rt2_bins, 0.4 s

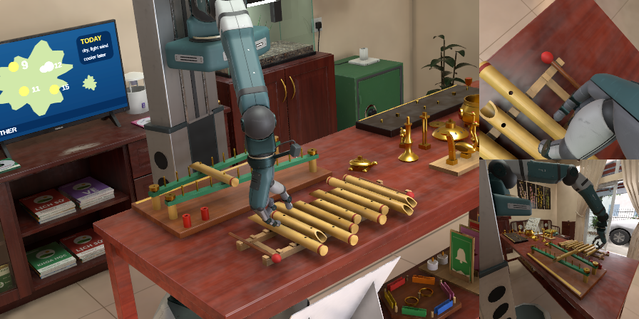R 551 -364 857, 15 59 -80, -20 -77 -60, 19, tips 15 23 124, 15 71 126, 6 43 74. Base. Camera 1426 -1499 1551, -61 70 -36, 77 63 -10

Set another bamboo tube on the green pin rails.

0 127 127 124 128 128 128 204 128 128 128 128 128 128 128 128 128 128 128 128
